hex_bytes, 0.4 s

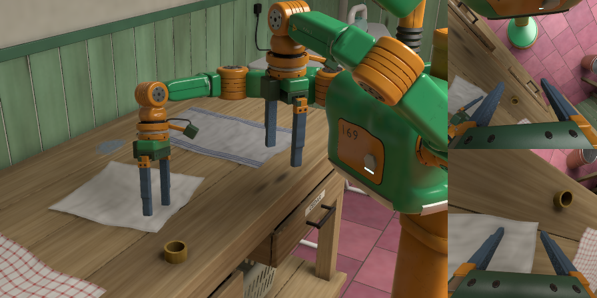R -138 563 966, 3 96 -29, -29 -27 -92, 80. L 104 388 857, 0 100 0, 40 0 -91, 80. Camera 1451, 0 41 91, 100 0 0

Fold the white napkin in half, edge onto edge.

4F19946FEA5638684F0008007FF800800800801000
